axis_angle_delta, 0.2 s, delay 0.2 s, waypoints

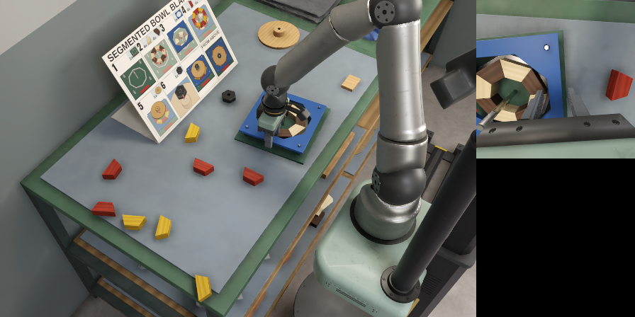R 411 -76 57, 0 -1 -100, -13 99 -1, 44. Camera -18 739 1162, 34 -50 -80, -84 -55 -1

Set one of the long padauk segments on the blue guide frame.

position: 0.2 0.1 7.6; rotation: 0.98 0.18 -0.04 0.5
